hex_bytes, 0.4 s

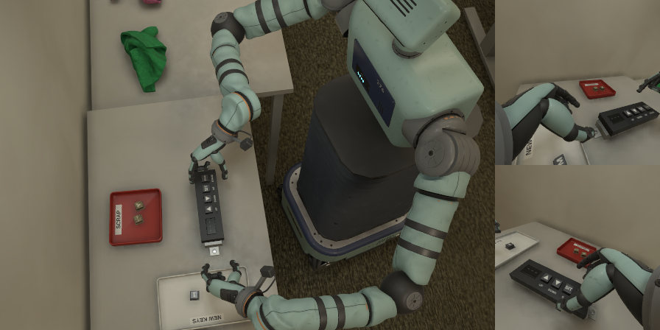R -99 1140 473, 7 86 -51, -99 0 -14, 45, tips 12 0 105, 13 79 106, 5 37 62. L -66 1133 256, -11 64 76, 99 0 14, 29, tips 12 -11 104, 12 -68 105, 5 -37 63. Camera 1239, 0 91 41, 100 0 0

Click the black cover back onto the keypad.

5587234A47F4B55802704800800800800800800800800800806801803801800800A43800800800800800800800800800
